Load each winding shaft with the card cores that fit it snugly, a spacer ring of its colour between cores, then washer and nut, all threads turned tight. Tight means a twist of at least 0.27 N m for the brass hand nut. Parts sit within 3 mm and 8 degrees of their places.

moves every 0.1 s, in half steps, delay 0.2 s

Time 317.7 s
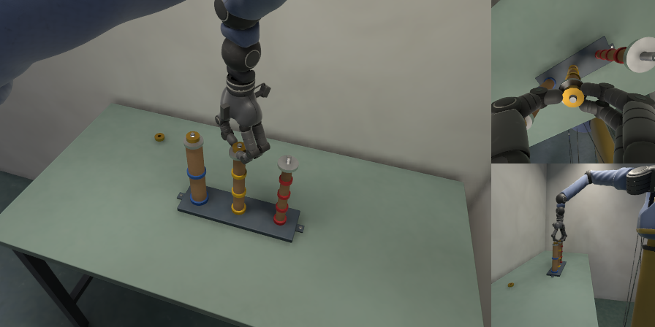C545 R502656416499600500555500417024t500474658i515521660m485520660e539497341

R498496498500600500500
R498496498500600500500t500515493i500487495m500488495e510528496
R498496496500600500500
R498496498500600500500i500488495e510530496
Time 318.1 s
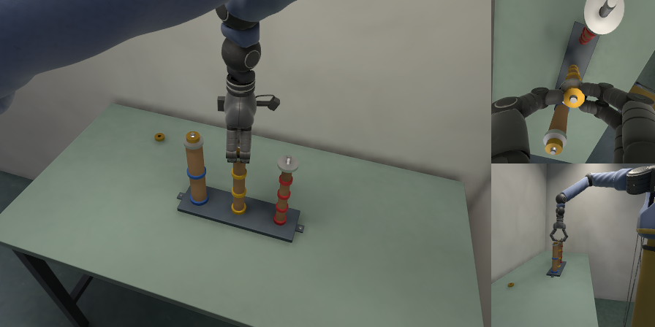C545 R502656416499600500487500401022t500475658i515520659m485520659e542502339

R498496498500600500500
R498498498500602500500t500514493e510530496
R498496498500602500500t500511495i500491496m500491496
R498496498500600500500t500510495e508530496
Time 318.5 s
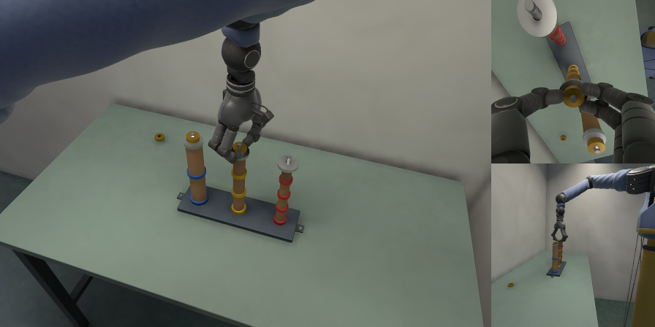C545 R502656416499600500425500434022t500475658i515520660m485520660e544506336

R498498498500600500500
R498496498500602500500t500511495e508530496
R498496498500598500500t500513494i500489496m500489495
R498498498500590500500t500515493i500488495m500487494e506526498
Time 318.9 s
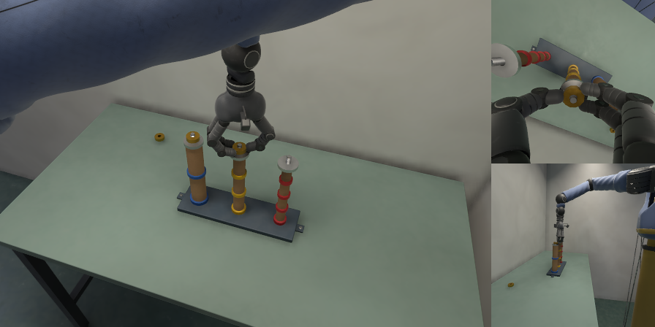C545 R502656416500600500400500500023t500475658i515520660m485520660e546511334

R498498498500584500500
R498498498500580500500i500488494e506526498
R498498498500570500500
R498496500500542500500
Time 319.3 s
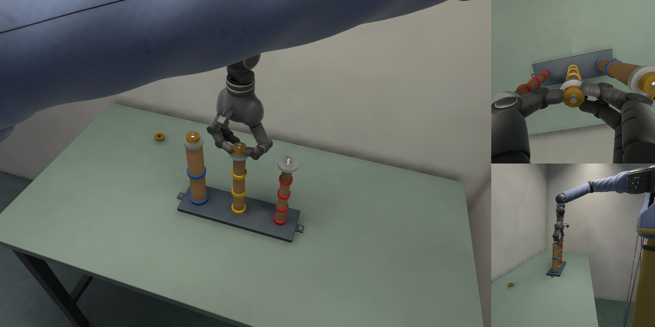C545 R502656416500600500419500558022t500475658i515520660m485520660e547515332

R498496498500516500500
hold
hold
Rt500510496i500492497m500491496
R498496500t500502499i500498499m500498499
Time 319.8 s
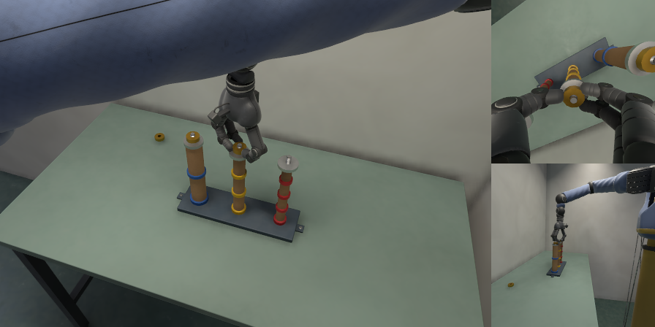C545 R502656416499600500435500576023t500475659i515520660m485520660e548517331

Rt500499500i500501500m500501500
R498496500t500498500i500502500m500502500
R500496500t500497500i500503500m500503500
R500496500t500495500i500506499m500506499
Rt500495499i500508499m500507499
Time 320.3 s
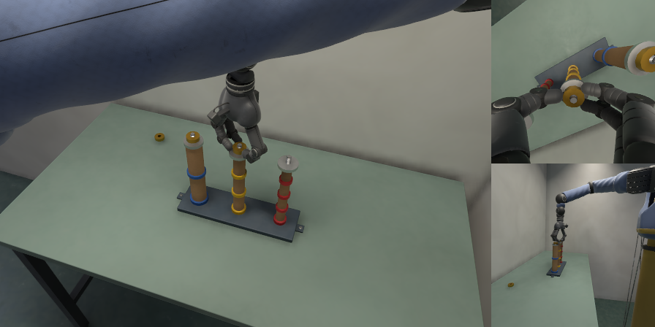C545 R501656416500600500435500576028t500472659i515522661m485523661e548517331

R498492498t500498499i500507499m500505499
R496472500t500501500i500503500m500502500
R490450506
R467446531500494500500i500499500e493500530
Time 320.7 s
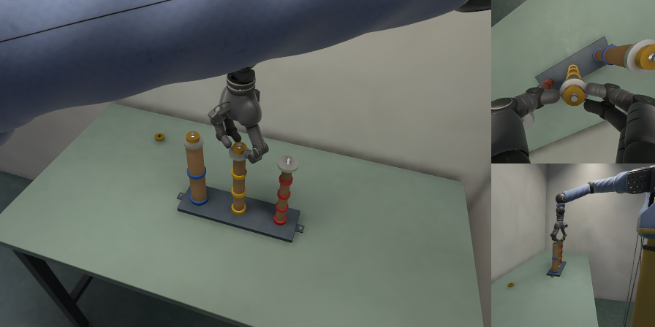C545 R502655416499600500436500577039t500468658i515530660m485529660e548517331

R443456561500486500500e489514567
R423482581500482500500e479526605
R420506588498482500500e475532615
R420528588500482500500e467540622
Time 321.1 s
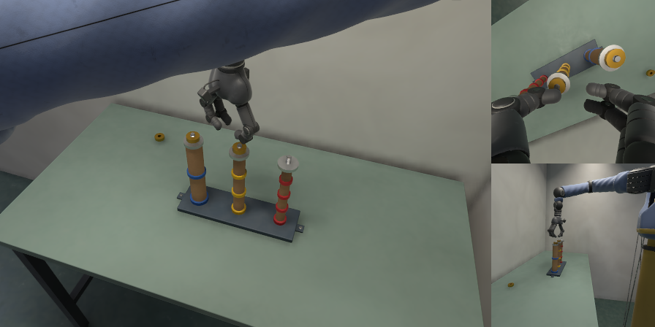C545 R494645424499600500431499573037t500470659i515529660m485529660e547516335

R423540581502484500500e463542616
R427550575502484500500e459542612
R431556571502484500500e458544602
R435562571502484500500e454544598
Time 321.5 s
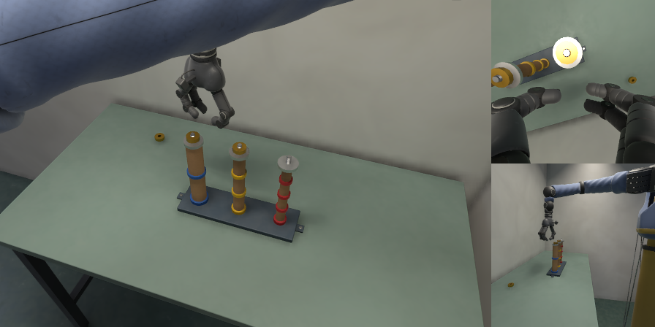C545 R478652442499600499423500564037t500470659i515529660m485529660e541523359

R435564569502484500500e450546596
R435564569502484500500e446546592
R435564571502486500500
R437568567502486500500
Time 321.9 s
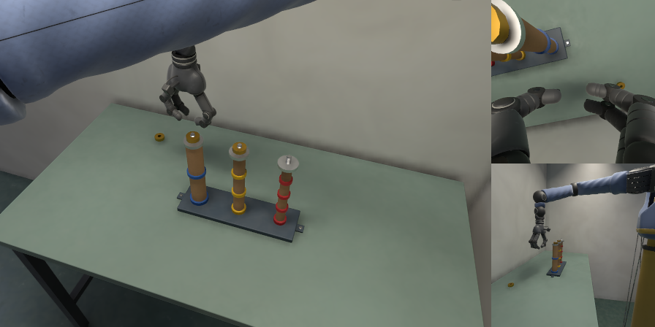C545 R465665457499600499416500554037t500470659i515529660m485529660e531533380

R437562569504484502500
R437564569504484502500
R437564569502486500500
R437566567502486500500
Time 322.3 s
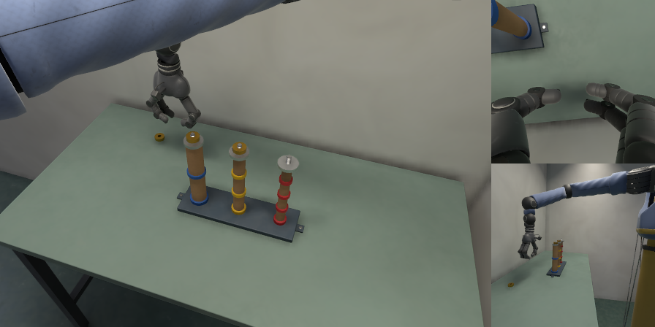C545 R451680472498600499411499545037t500470659i515529660m485529660e519542398

R437568567502486500500
R441570565504486500500
R447572558504488500500e420550556
R464564540
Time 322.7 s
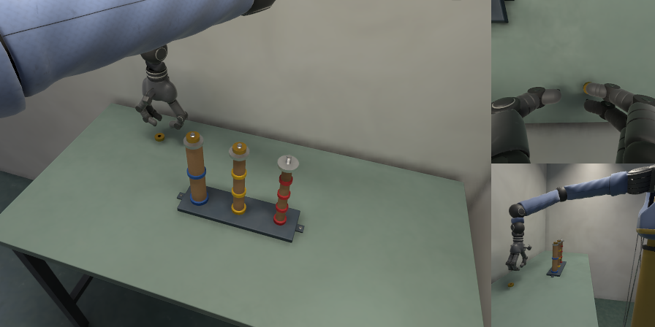C545 R438695487498600499407499535037t500470659i515529660m485529660e504553412

R479548523
R494528506502500500500
hold
hold
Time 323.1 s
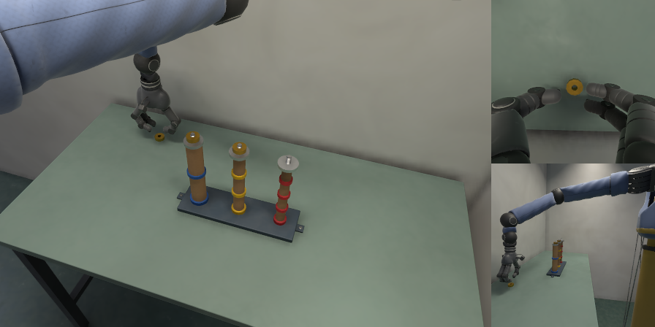C545 R431708495498600499405499531037t500470659i515529660m485529660e491562421

hold
hold
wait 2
R502494498
hold
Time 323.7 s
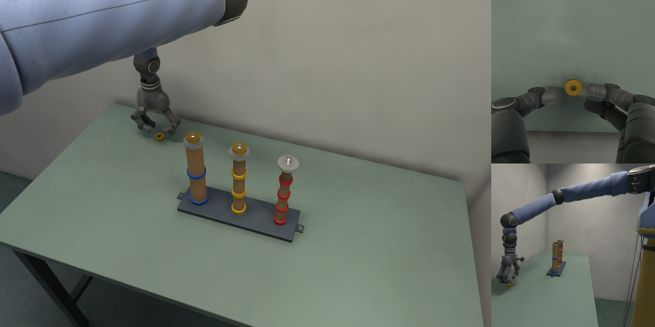C545 R431708495498600500405498531037t500470659i515529660m485529660e490563422

hold
hold
R498514496500498500500
R498528496
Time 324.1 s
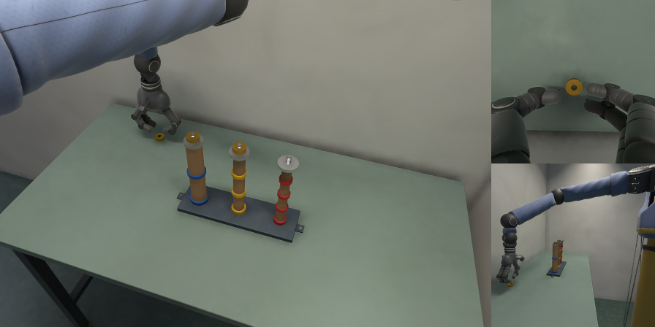C545 R431708495498600500405498531037t500470659i515529660m485529660e490562421

R500534496
R500528496
R500524496
R500518496
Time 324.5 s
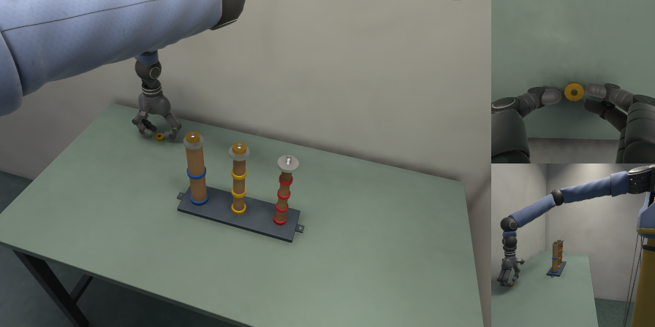C545 R431714495498600500405498531037t500470659i515529660m485529660e488565422

R500510498
hold
hold
hold
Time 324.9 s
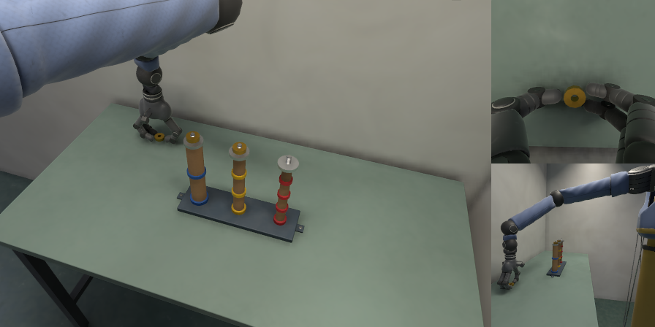C545 R431718495498600500405498531037t500470659i515529660m485529660e487567423

R500498496t500504500i500495500m500495500
hold
R500500498t500504500m500495500
Rt500503500i500495500m500495500
Rt500499500i500495500m500495500
Rt500497500m500501500
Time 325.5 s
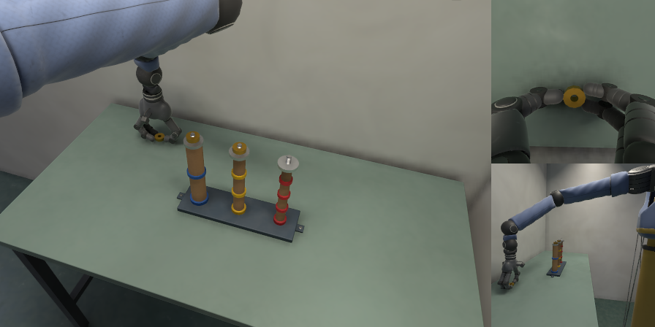C545 R431718495498600500405498531029t500473658i515525660m485525660e487567423

Rt500499500i500501500m500499500
Rt500503499i500500499m500499499
Rt500505499i500498499m500496499
R500494496t500506498i500496498m500495498
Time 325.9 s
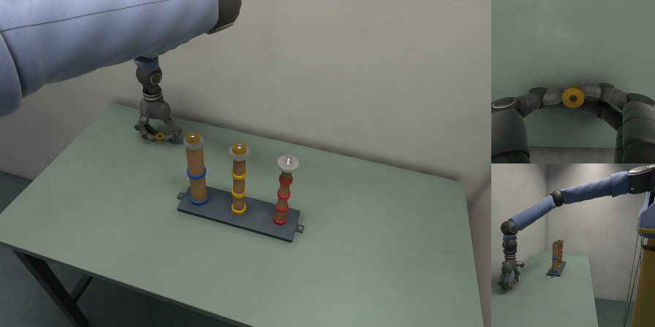C545 R431718495498600500405498531028t500472658i515521660m485523660e487567423

R504474494500496500500
R510452490500492500500t500506498i500495498m500494498
R523430477500480500500
R536422464500470500500i500496499
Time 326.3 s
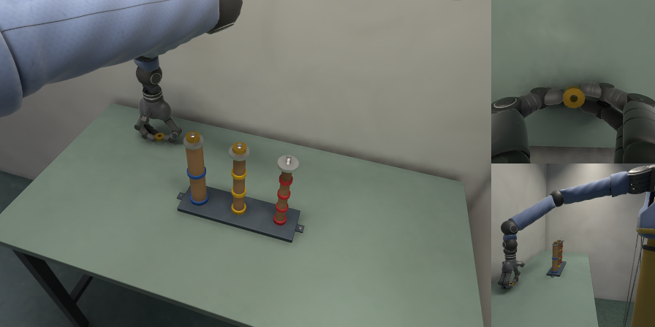C545 R431717495498600500405498530025t500474658i515521659m485523660e487566423

R544426458500462500500
R546434456500460500500
R544440456500460500500
R546442458500462500500
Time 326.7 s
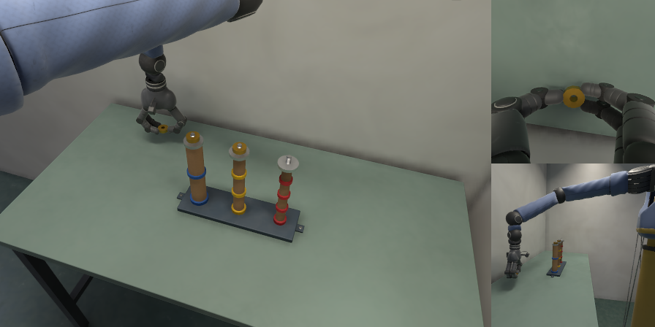C545 R438703489498600500401498511025t500474658i515521659m485522660e498557416

R544444458498462500500
R546444458498460500500
R546444458498460500500e540472458
R546444458500462500500e542474458
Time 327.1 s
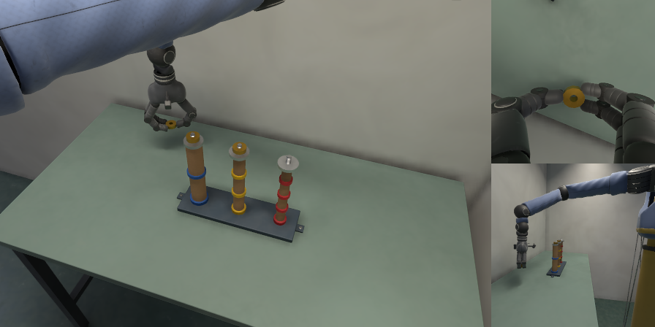C545 R447691480498600500402498483025t500474658i515521659m485522660e510549407

R544444458500462500500e542476454
R544444458500460500500e538474454
R544446456498460500500
R546446456498462498500
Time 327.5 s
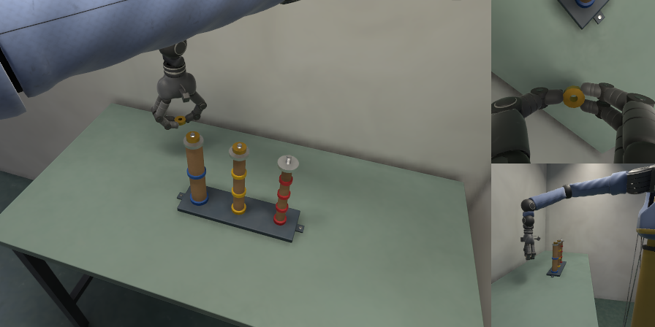C545 R457680472498600500411498455025t500474658i515521659m485522660e520542397

R544444458500462500500
R544444458500462500500
R546444456498460500500
R546446456498460498500e530478449
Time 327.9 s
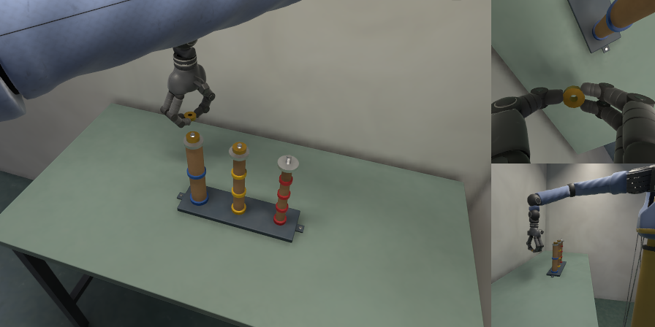C545 R466669464498600500427498432025t500474658i515521659m485522660e528535385

R546446458500462500500e528476447
R544448458500462500500e526472447
R544452458500462500500
R544456458500462500500
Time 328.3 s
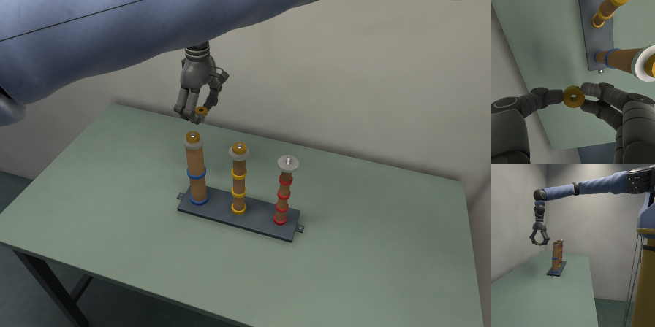C545 R476658455499600499449499414025t500474658i515521659m485522660e535529373

R546462456498460500500
R546468456498460498500
R544474458500462498500e514480455
R544478458500462500500
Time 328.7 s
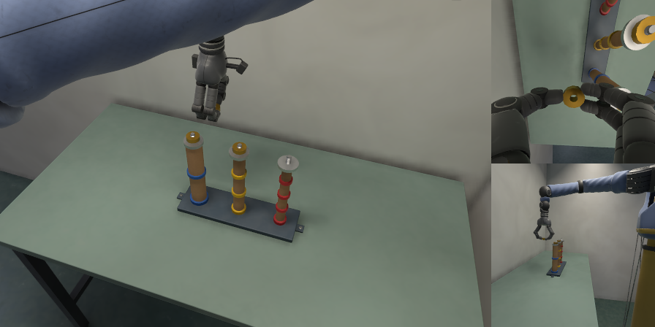C545 R485650447499600499475499403025t500474658i515521659m485522660e539521361

R544484458500462500500
R544486458500460500500
R544490458500460500500
R544494458498462500500e506476462
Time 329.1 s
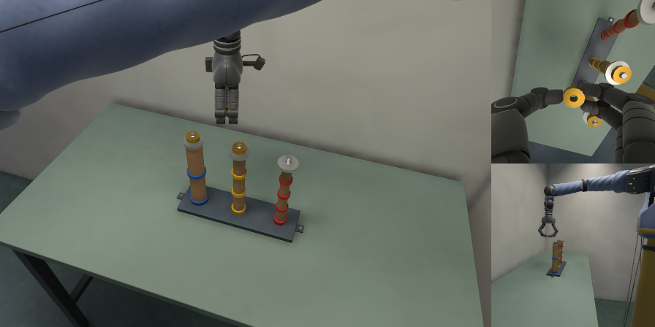C545 R495645438499600499503499400025t500474658i515521659m485522660e542515350

R544498458500462500500e506480460
R544500458500462500500e506482460
R544502458500462500500e504482464
R542502458500460500500e503482468
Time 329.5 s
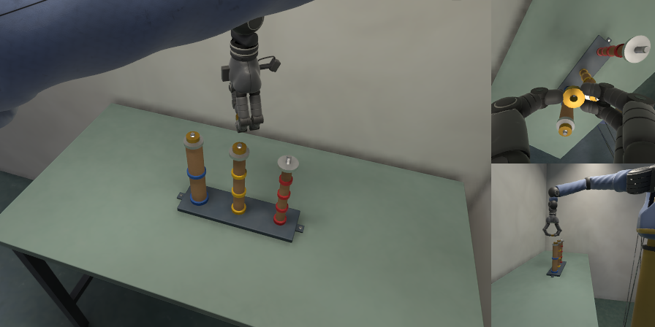C545 R504645430499600499531499405025t500474658i515521659m485522660e544509340

R544502458500460498500e501480468
R542502458500462500500e501480468
R542502460500462500500e501482468
R544502460500460500500e499482472
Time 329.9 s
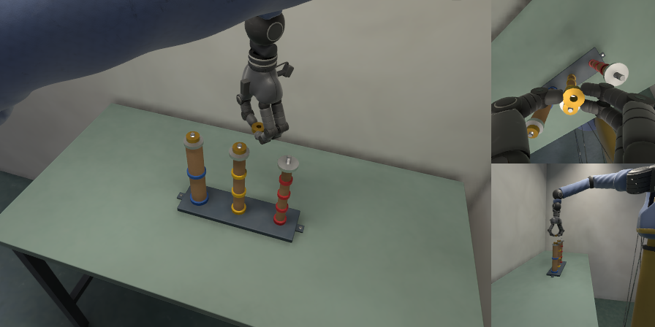C545 R514646421500600499557499418025t500474658i515521659m485522660e544504332

R544502458500460500500e499482470
R542502458500464500500e497482476
R538502462500474498500e499488478
R535502466500486498500
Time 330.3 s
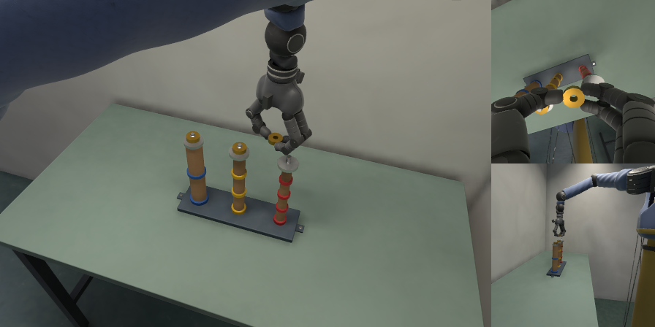C545 R524647413500600499577499437025t500474658i515521659m485522660e544500324

R519498481
R506498494
hold
R496498500500500500500
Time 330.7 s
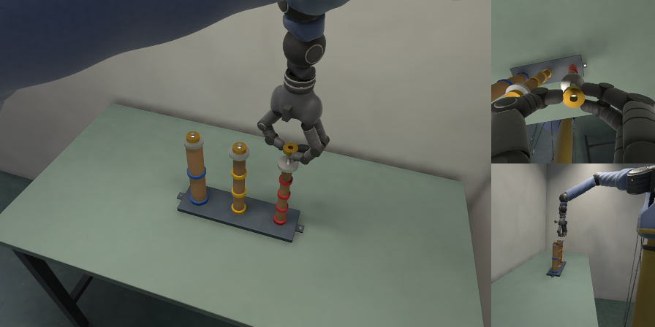C545 R531648406500600499585499447025t500474658i515521659m485522660e544497318

hold
hold
R496504502498500500500
R496514502
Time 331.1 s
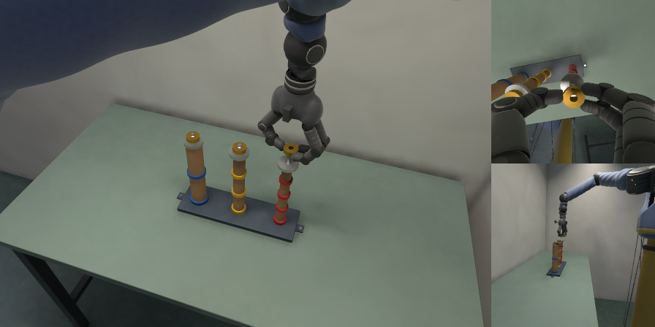C545 R531648406500600499585499447025t500474658i515521659m485522660e544497318

R496520502498500500500
R496520502
R496522500
R496520498
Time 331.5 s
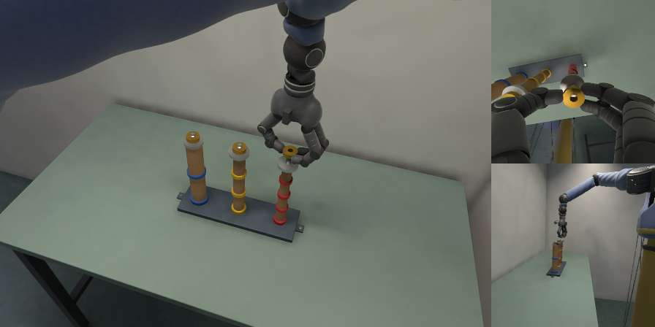C545 R531650406500600498585499447025t500474658i515521659m485522660e544498320

R496512498
hold
hold
R498498498502516500500i500495498e506518498
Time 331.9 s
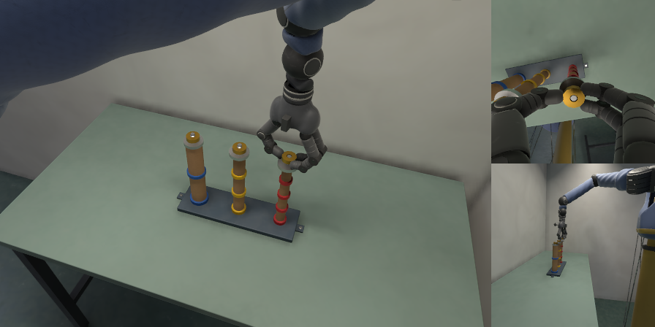C545 R531655407500600498585499447025t500475658i515521659m485522660e544500322

R498498498504534500500t500506498m500494498
R498498498504564500500t500507498i500494498m500493498e511534485
R498498498502588500500
R498500498500600500500e514544489
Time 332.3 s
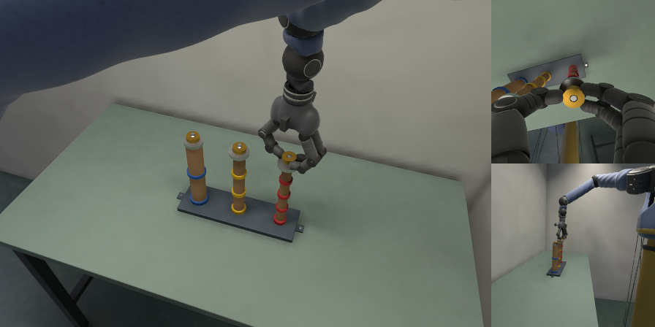C545 R531655407500600499578500438024t500474658i515520659m485522660e545501320

R496500498500602500500
R496500498500604500500e513546487
R496500498500604500500
R496500498500602500500e510544496
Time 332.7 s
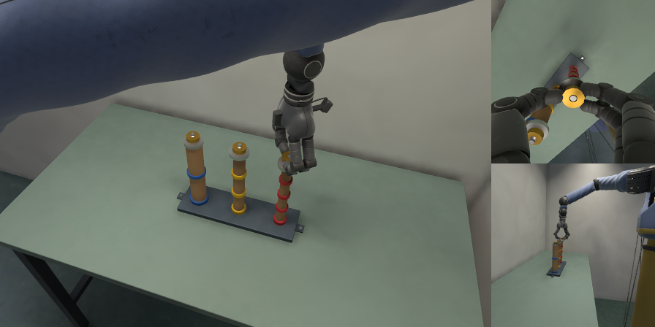C545 R531655407500600500523500403024t500474658i515520659m485521660e547508316

R496500498500602500500e510546494
R496500498500604500500
R496500498498604500500e508542498
R496500498498602500500
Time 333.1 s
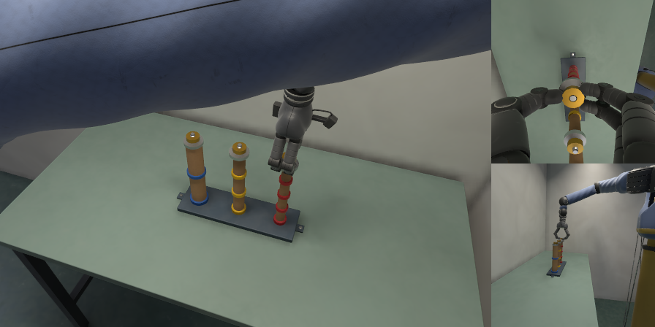C545 R531655407499600500452500412024t500474658i515519659m485521660e550516311

R496500498500602500500e506540498
R496500498500604498500e506542500
R496500498500604500500
R496500498500602500500e504542502
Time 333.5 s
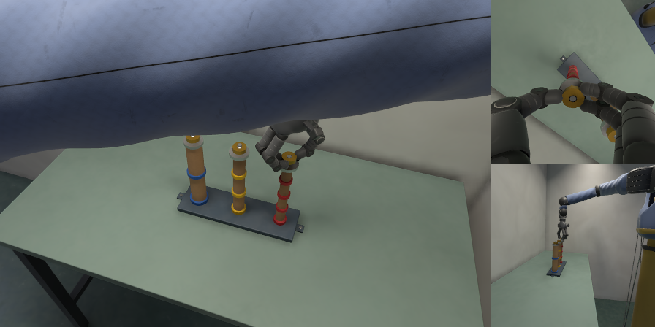C545 R531655407499600500406499467024t500474658i515519659m485521660e551523309

R496500498500602500500
R496500498500602500500e502540504
R496500498498604500500
R498500498500602500500e502538502
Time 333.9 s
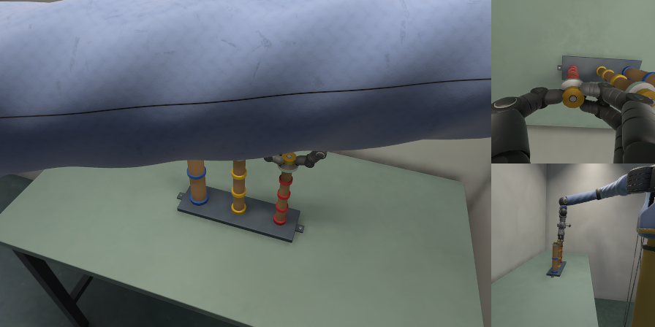C545 R531655407500600500408500539024t500474658i515519659m485521660e552530306

R496500498500602500500e502542500
R496500498500602500500
R496500498500604500500e500534504
R496500498500604500500
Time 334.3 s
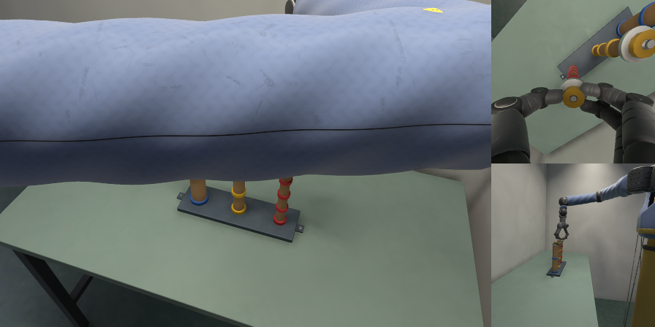C545 R531655407500600500458500591024t500475658i515520659m485522660e552537304

R496500498500602500500e502536500
R498500498500602500500
R498502498500602500500e500538502
R498502498500602500500
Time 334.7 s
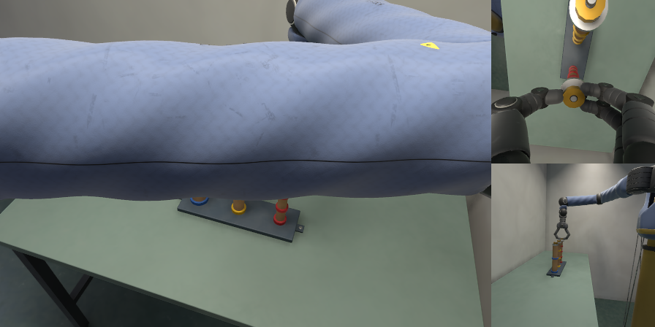C545 R531655407500600500530500595024t500475658i515520659m485522660e553543303

R498500498498574500500
R498500498498534500500
R498500498500508500500
hold
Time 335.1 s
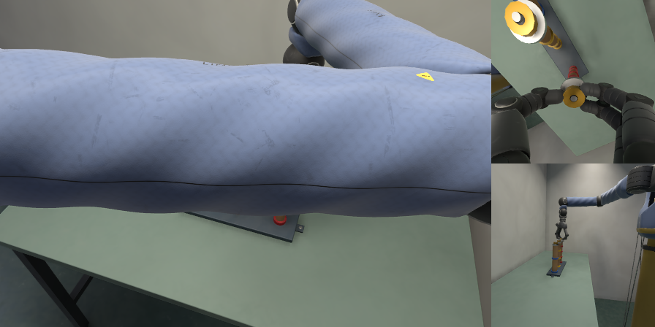C545 R531655407500600500582500557024t500475658i515520660m485522660e552547303

Ri500495498m500494498
R498498498t500503499i500498499m500497499
R498494500500496500500t500499500i500501500m500501500
R498494500500494500500t500498500i500502500m500502500e501472512
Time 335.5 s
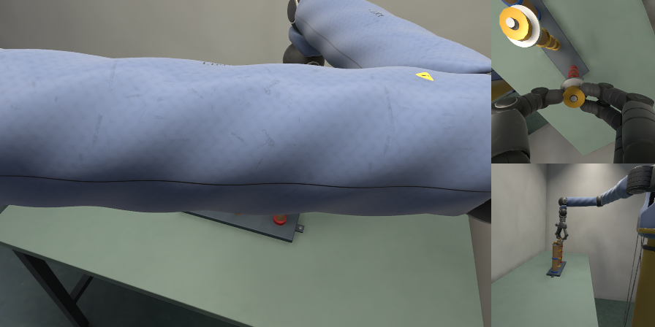C545 R531655407499600500584501554024t500475658i515520659m485522660e552547303

R498496500500490500500t500497500i500503500m500503500e503460512
R498494500500484498500t500496500i500504500m500504500e501448516
R496496502502476500500t500496500i500504500e497442522
R496498500500452500500
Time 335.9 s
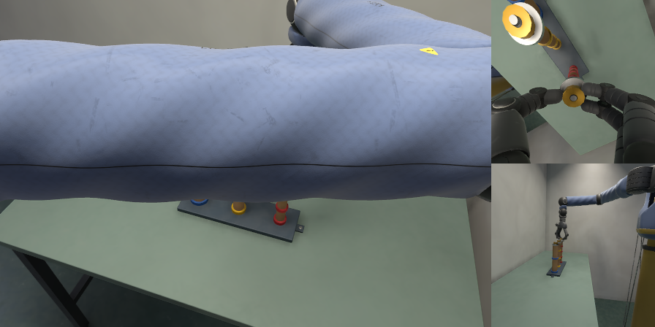C545 R531654407499600500581501558029t500472659i515523660m485524660e553543304

R496496500500422500500t500500499i500503500m500502500
R498496502502404500500t500501500
R498496500502400500500i500502500e497472512
R498496500500398500500
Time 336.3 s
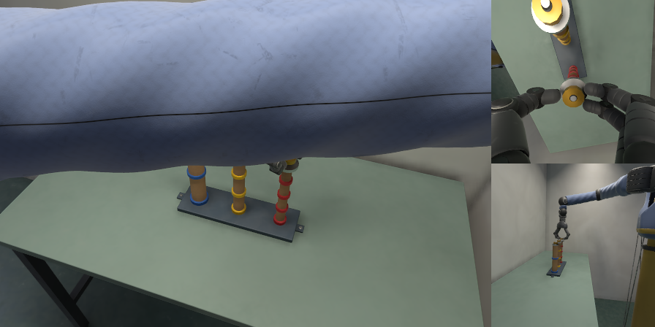C545 R531654407500600500551500586036t500469658i515527660m485527660e552531307

R498496500500398500500e497476518
R498498500500398500500
R496498500500400500500e497476516
R496496500500400498500
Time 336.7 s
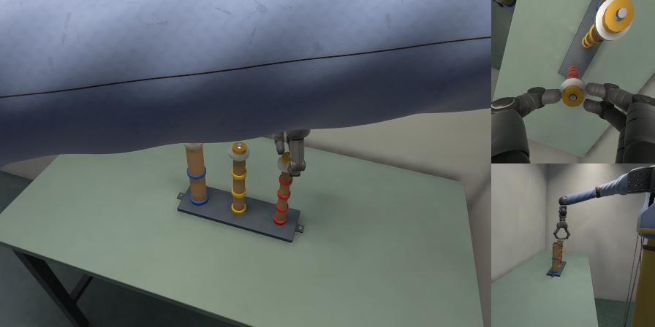C545 R531654407499600500480500598036t500470658i515528660m485528660e551524309

R496496500502398498500e493472520
R498496500500398500500
R498498500500398500500e493474522
R496498500500398500500
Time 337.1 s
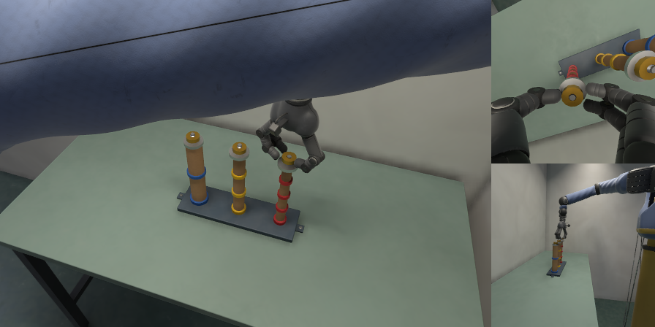C545 R531654407500600500420500560036t500470659i515528660m485528660e550517311

R496498500500398500500e493474524
R496496500500400500500
R496496500502400500500e491474522
R498498500500398498500
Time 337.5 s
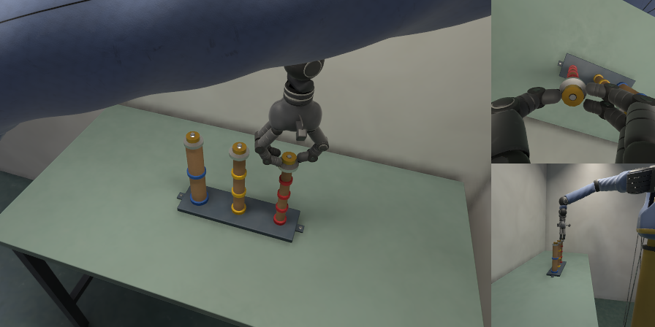C545 R531654407499600500400499491036t500470659i515528660m485528660e548510315

R498496500500398498500e489472528
R496496500500398500500
R498498498500398500500e489474525
R498498500502398500500
